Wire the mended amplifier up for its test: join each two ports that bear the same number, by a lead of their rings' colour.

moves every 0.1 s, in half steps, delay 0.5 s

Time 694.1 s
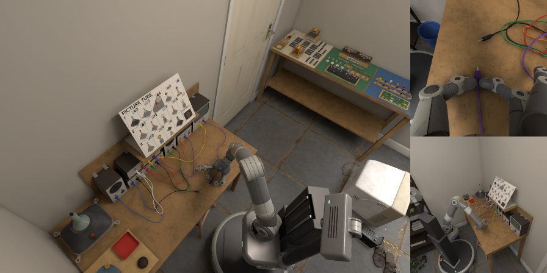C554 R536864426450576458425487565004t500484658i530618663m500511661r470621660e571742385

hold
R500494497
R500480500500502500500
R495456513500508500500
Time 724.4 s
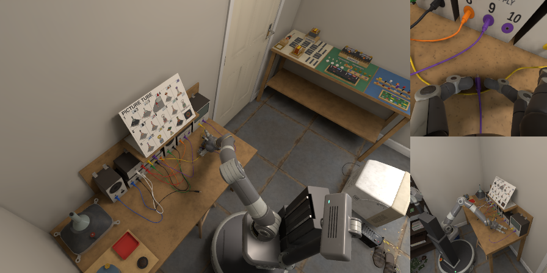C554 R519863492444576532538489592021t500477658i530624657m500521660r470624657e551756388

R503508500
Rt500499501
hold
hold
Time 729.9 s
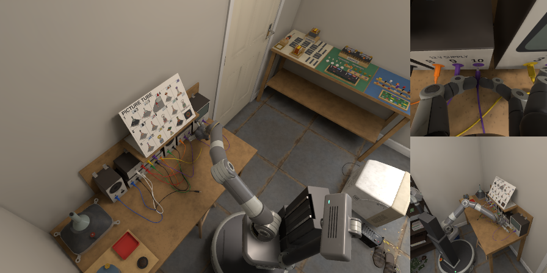C554 R503854512448578535566510574003t500484659i530624657m500511661r470627655e542769394

R493498504
R488498505
R486500505
R486500505
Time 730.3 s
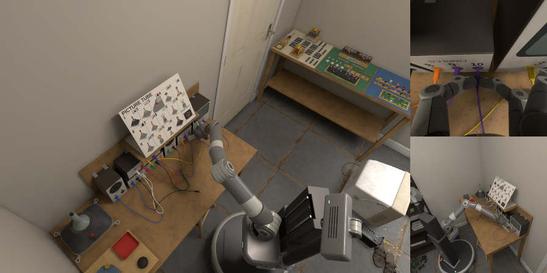C554 R502854513448578535566510574003t500484659i530624657m500511661r470627655e542770395

hold
hold
hold
R486500505
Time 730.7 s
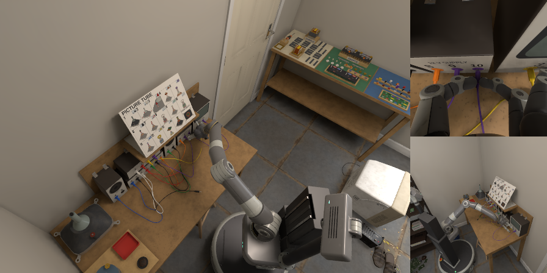C554 R502854514448578535566510574003t500484659i530624657m500511661r470627655e542771395

hold
R484500506
Ri500503497r500499501
Ri500506494
hold
Ri500504495
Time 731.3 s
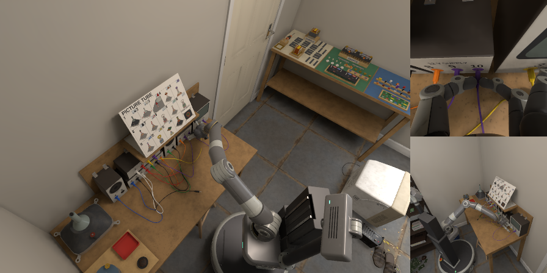C554 R501854514449578535566510574004t500484659i530624657m500511661r470627655e542771396

Rt500505496i500496504m500482487r500498502
R493500501t500492499m500512499
R494500500t500491498m500514498r500498502
R497500497t500491499i500498502m500517500
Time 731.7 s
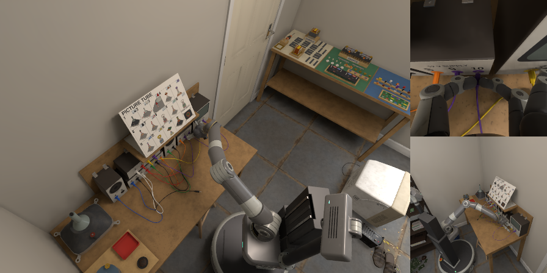C554 R500854514449578536567510574003t500484659i530626655m500511661r470626655e541772395

Rt500497500i500496503m500506501
Rm500499501
R500498500t500502500i500497503
R502492496501496499500i500495504r500499501
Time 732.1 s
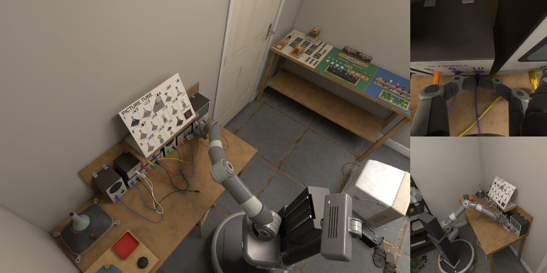C554 R500854514449578535567510574004t500482659i530628654m500510659r470625656e541772396

R506482492506496497500
R513466485511494498500i500499500r500499501
R519456482514494498500i500504496
R520462487514496498500
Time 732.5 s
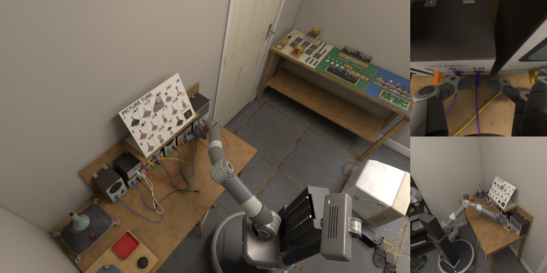C554 R500854514449578536567510574024t500476657i530625657m500523660r470625657e541771395

R512476489509496498500i500503498r500501499
R506488495
Re495502494
hold
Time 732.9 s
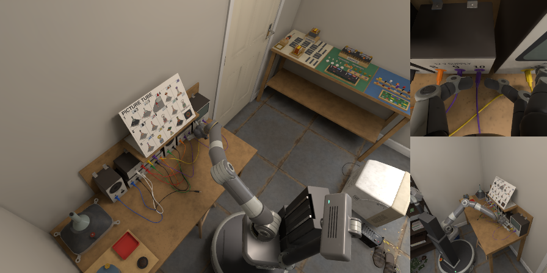C554 R502850512449577538565506576021t500477657i530620661m500521660r470624658e542767392

hold
R500500500t500499501m500500501
Rt500492509m500508508
Rt500473519m500529518
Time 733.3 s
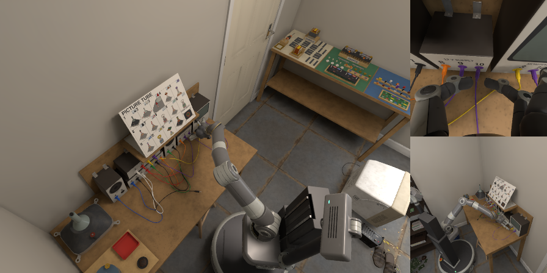C554 R505844510449575542563500577021t500477658i530625656m500521660r470624657e544761387

Rt500448520m500547519
Rt500445511m500553510
Rt500459501
Rt500474496m500523497
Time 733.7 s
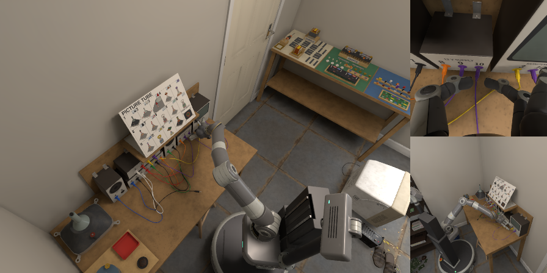C554 R505844510449575542563500577022t500477658i530625657m500522661r470625657e544762387

hold
Rt500494498
Rt500503499m500500498
Rt500501499m500490502
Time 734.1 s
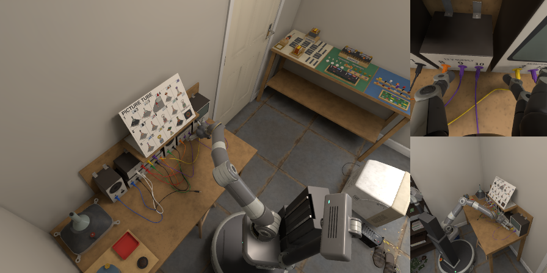C554 R505844510449575542563500577125t500426680i530625657m500575681r470625657e544762387

Rt500524507m500476506
Rt500535509m500477506
Rt500533508m500476504
Rt500523503m500476502
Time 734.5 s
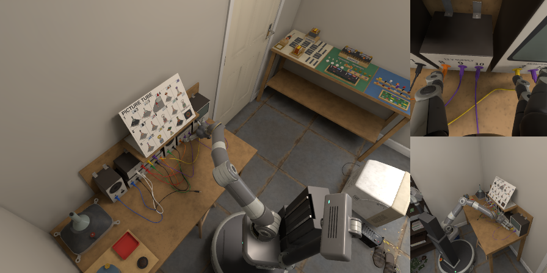C554 R505844510449575542563500577152t500408677i530625657m500589678r470625657e544762387

Rt500515501m500476501
Rt500511499m500477499
Rt500511498m500483498
Rt500513497m500488497
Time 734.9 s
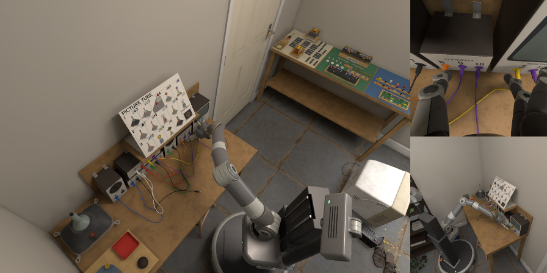C554 R505844510449575542563500577111t500432683i530625657m500567684r470625657e544762387

Rt500514496m500491497
Rt500514495m500492497
Rt500514494m500493496
Rt500512495m500493497
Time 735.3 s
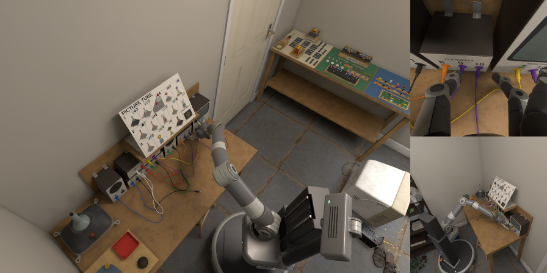C554 R505844510449575542563500577064t500451685i530625657m500538684r470625657e544762387

R499504501
R496508504
R494518508t500502499
R493526510501502501500
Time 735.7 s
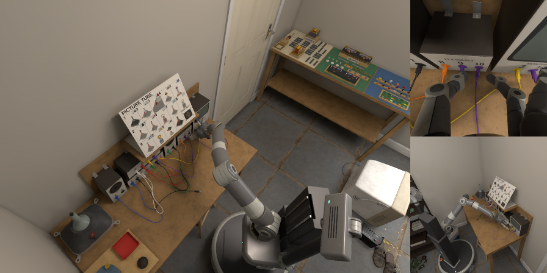C554 R505844510449575542563500577036t500467680i530625657m500526681r470625657e544762387

R494530508
R494528505
R497522503
R500512500
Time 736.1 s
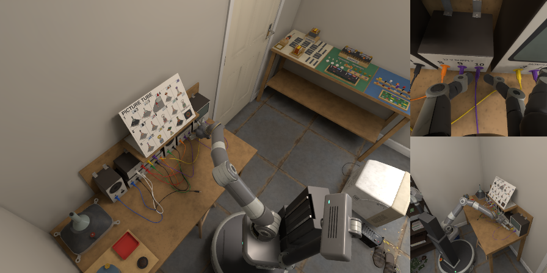C554 R504846511449575542563500577022t500476676i530625657m500521678r470625657e543763388

R503506500
hold
R500500500
hold
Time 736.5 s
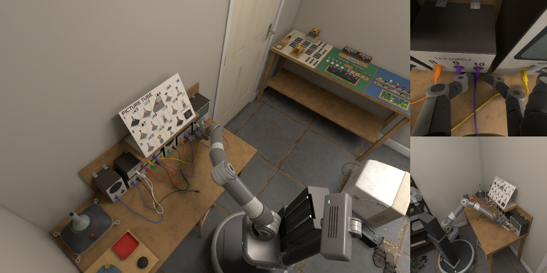C554 R503852513448574543564500577021t500477676i530625657m500521678r470625657e542766390

hold
hold
Rt500505500m500495500
hold
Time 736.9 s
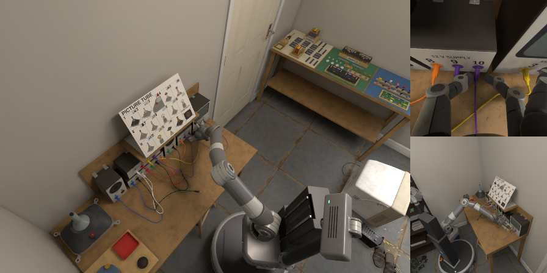C554 R503853513448574543564500577021t500477676i530625657m500521678r470625657e542767391

Rt500505500m500495500
Rt500505500m500494500
Rt500505500m500495500
Rt500501500m500494500
Rt500507497i500499501m500489495r500499501
Rt500521490i500496503m500469483r500494505
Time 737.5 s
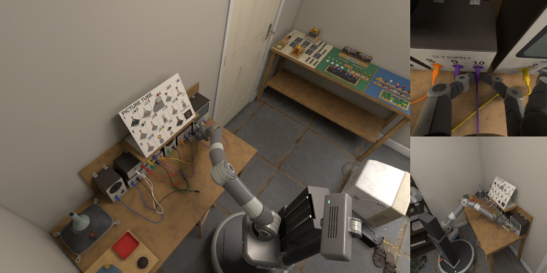C554 R503853513448574543564500577013t500480676i530625657m500517678r470625657e542767390

Rt500533481i500493506m500454467r500493506
Rt500536478i500493506m500451463r500492506
Ri500492506m500450463r500492506
Ri500492506r500492506
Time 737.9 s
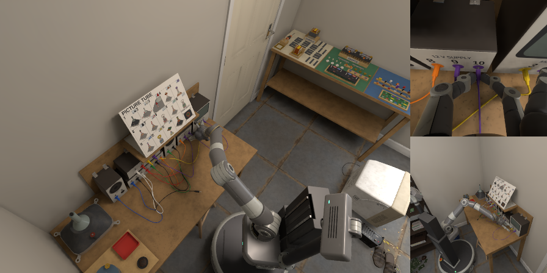C554 R503853513448574543564500577008t500482677i530625657m500513679r470625657e542767390

Ri500492506r500492505
Rt500534480i500492505r500492505
Ri500492505r500492505
Ri500505496r500504497
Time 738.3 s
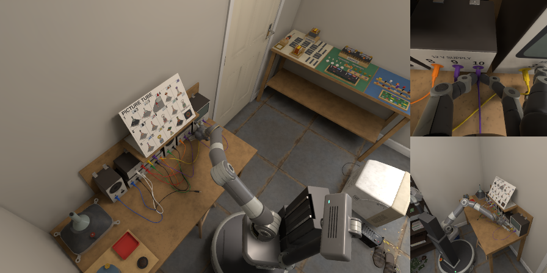C554 R503853513449574543564500577003t500485675i530618663m500512677r470617663e541767391

Ri500516488r500515489
Ri500519484
Ri500514488r500511491
Ri500505495
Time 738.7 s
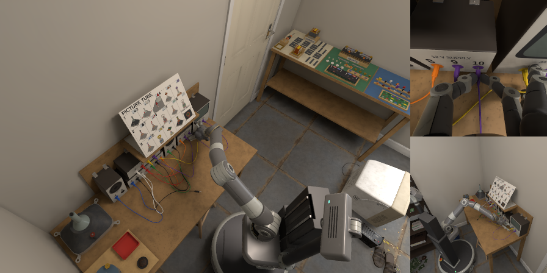C554 R503853513449574543564500577003t500485675i530609669m500512677r470610668e541767390

Ri500502498
Ri500499501
hold
hold
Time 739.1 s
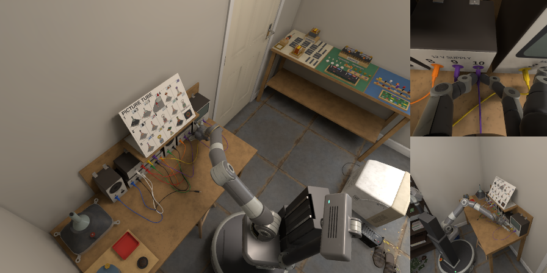C554 R503853513449574543564500577003t500486675i530623658m500512677r470623658e541767390

hold
R497498500
R496498501
R494496503
hold
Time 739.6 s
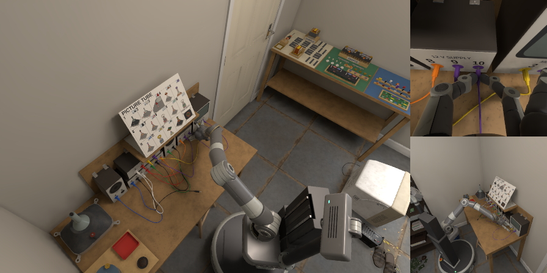C554 R503853513449574543564500577003t500486675i530626656m500512677r470626655e541767391

hold
R494498503
hold
hold
Rt500518492m500471485
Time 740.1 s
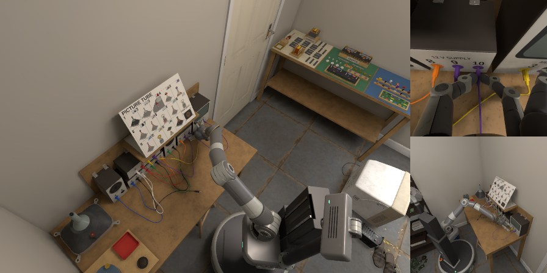C554 R503853513449574543564500577003t500486675i530625657m500512677r470626655e541767391

R497498503t500499500m500499500
R499498501t500499500m500501500
R499500501t500498500m500502500
Rt500497499m500503499
Rt500494500m500506499
R500502497t500493501m500507500r500499501
Rt500496501m500505500
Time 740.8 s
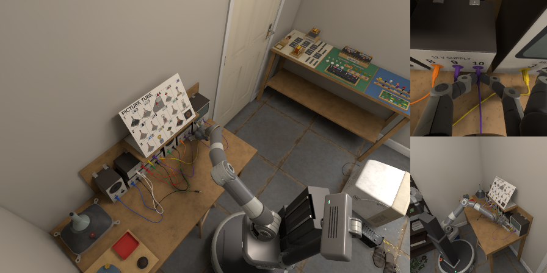C554 R503853513449574543564500577004t500485675i530625657m500513678r470626655e542767391

R500502497
Rr500499501
hold
hold
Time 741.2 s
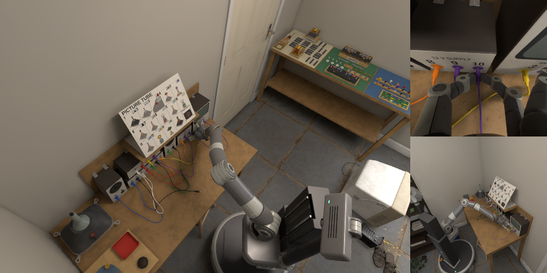C554 R503853513448574543564500577012t500481675i530625657m500516677r470626655e542767391

Rt500504500m500496500
hold
Rt500504500
Rt500504500m500496500
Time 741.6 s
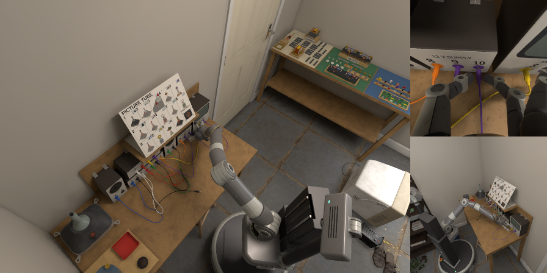C554 R503853513448574543564500577020t500477675i530625657m500521678r470625656e541767390

Rt500504500
Rt500504500m500496500
Rt500504500m500501500
Rt500506497i500499501m500490496r500498501
Rt500519490i500496504m500469484r500495504
Rt500530482i500492507m500453469r500493506
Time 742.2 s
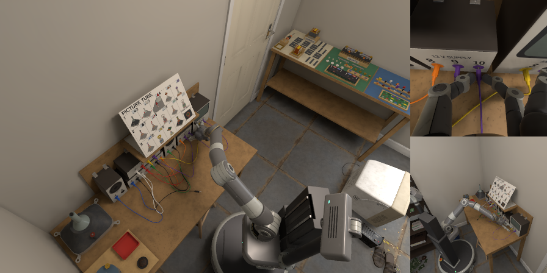C554 R503853513448574543564500577012t500482676i530625657m500517678r470625657e542767391

Rt500533480i500491507m500451465r500492506
Rt500533480i500492507m500451465r500492506
Ri500492506r500492506
Ri500492505r500492505
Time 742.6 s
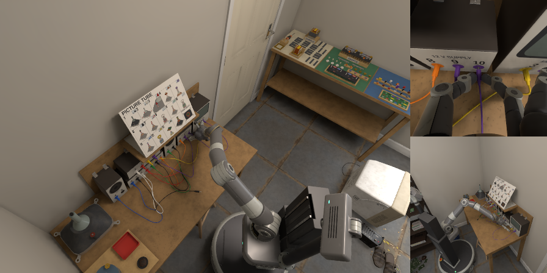C554 R503853513448574543564500577009t500484676i530625657m500516678r470625657e542767390

Ri500492505r500492505
Ri500507495r500507495
Ri500516488r500514489
Ri500519484r500514489
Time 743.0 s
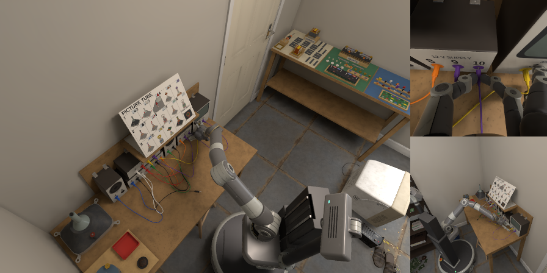C554 R503853513449574543564500577003t500486674i530615665m500513677r470616664e541767391

hold
Ri500504496
Ri500500501
hold
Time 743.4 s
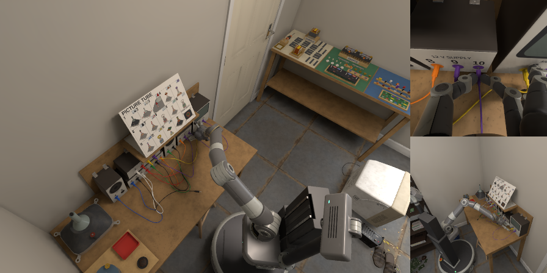C554 R503853513449574543564500577003t500486674i530611668m500513677r470612667e541767390

hold
hold
hold
Rt500519491i500502499m500470484
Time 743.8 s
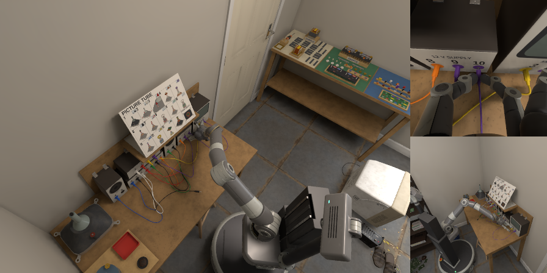C554 R503853513449574543564500577003t500486674i530627655m500513677r470626656e541767390

Rt500502499i500501500m500497499
R500500500t500499500m500501500
Rt500498500m500502500
Rt500497500m500502500
Rt500497500m500502500
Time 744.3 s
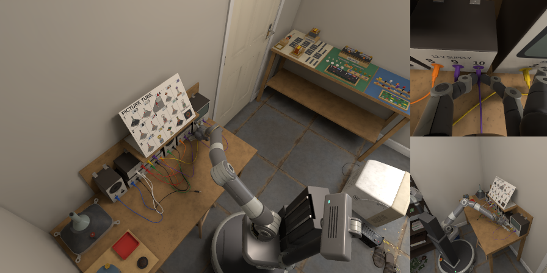C554 R503853513448574543564500577003t500486674i530623659m500513677r470626656e541767391

Rt500497500m500502500
Rt500497500
Rt500497500i500501499m500502500r500499501
Rt500497501m500502501
Ri500502498m500502501
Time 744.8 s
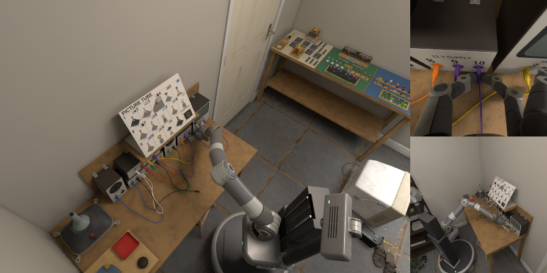C554 R503853513448574543564500577010t500483675i530623659m500517677r470626656e542767391

Rt500498501
Rm500501500
Ri500503497
hold
R500502500t500499500
R501504499
hold
Ri500504496
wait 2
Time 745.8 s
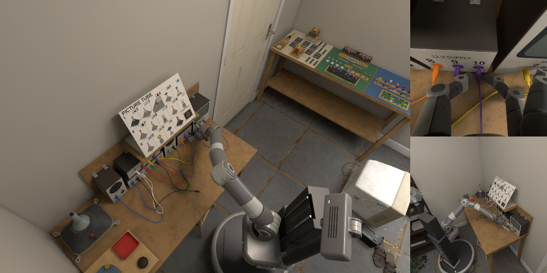C554 R503853513448574543564500577019t500478676i530622659m500520678r470625657e541767391

Rt500505500i500502498m500495500
hold
Rt500505500m500495500
Rt500505500i500503497m500495500
Rt500505500m500495500
Rt500502500m500499500
Rt500512495i500502498m500481491r500497503
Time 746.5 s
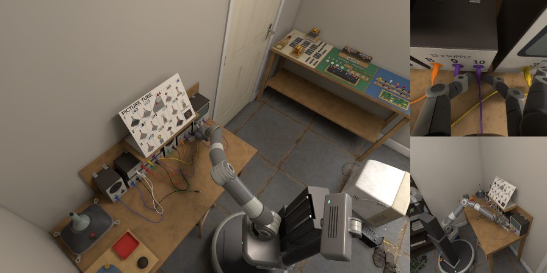C554 R503854512448574543564500577019t500478676i530622659m500520678r470625657e541767391

Rt500525487i500499501m500462477r500493506
Rt500535478i500496503m500448462r500493506
Rt500534479i500493505m500450463r500492506
Rt500534479i500492506m500449463r500492506
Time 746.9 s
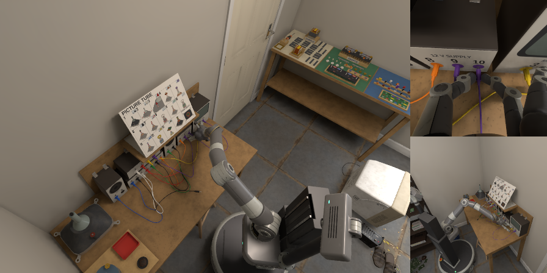C554 R503854513448574543564500577009t500483676i530621661m500515679r470625657e541767391

Rt500533480i500492505r500492506
Ri500492505r500492505
Ri500493504r500492505
Ri500492505r500492505
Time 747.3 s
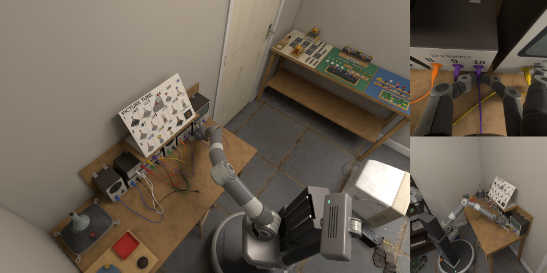C554 R503854513448574543564500577005t500485675i530619662m500513677r470621661e541767391

Ri500504498r500504497
Ri500518486r500519485
Ri500520485
Ri500517485
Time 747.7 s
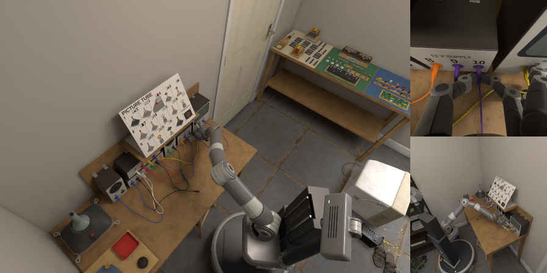C554 R503854513449574543564500577004t500486675i530609669m500513677r470612667e541767391

Ri500509492
Ri500502498
Ri500499501
Ri500498502
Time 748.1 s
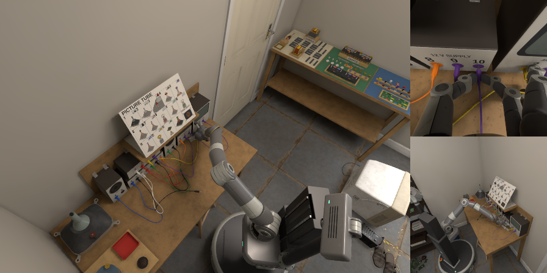C554 R503854512449574543564500577004t500486674i530612668m500513677r470613666e541767390

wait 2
R496498501
R496496501
R494494503
R494494503
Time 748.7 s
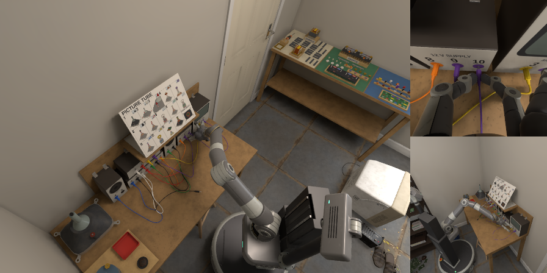C554 R503854512449574543564500577004t500486674i530626655m500513677r470626655e541767391

hold
R496496504
hold
hold
R490496504
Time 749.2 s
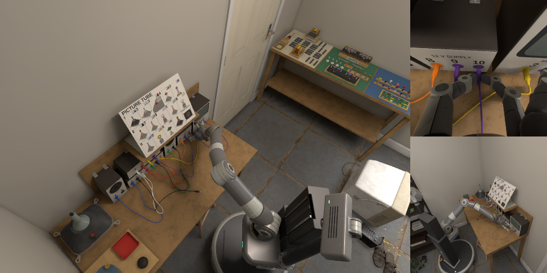C554 R503854513449574543564500577004t500486674i530626656m500513677r470626655e541767391

R488496505
R486496505
R484496506
hold
hold
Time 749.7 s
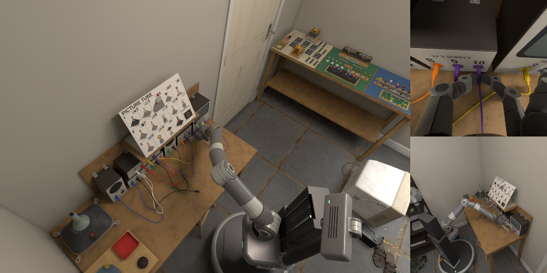C554 R503853513449575543564500577004t500486674i530626656m500513677r470626655e542767391

hold
hold
R486494505
R484494506
